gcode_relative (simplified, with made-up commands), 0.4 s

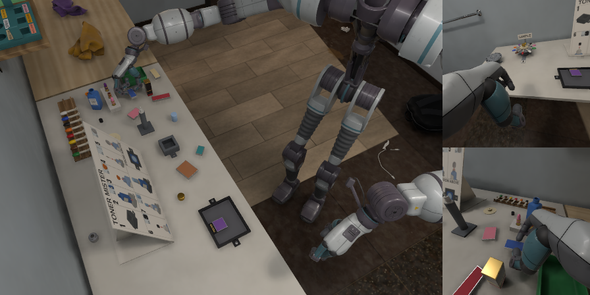R 488 -779 27, 18 44 -88, 94 -33 2, 10, tips 24 36 133, 26 78 135, 9 54 84. L 629 239 126, 4 -33 -94, -100 -4 -2, 26, tips 24 -26 133, 25 -90 135, 9 -54 93. Base. Camera 1131 241 1166, -47 -36 -81, -62 78 1

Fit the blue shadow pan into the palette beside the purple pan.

T1 G91 G1 X-8.1 Y8.5 Z76.7 A0.2 B-0.8 C10.0 S6.9
T1 M100 (index) 0.5 -0.9 -0.4
T1 M100 (middle) 0.0 0.0 -1.1
T2 G91 G1 X0.0 Y0.0 Z0.0 A0.0 B0.0 C0.0 S26.4
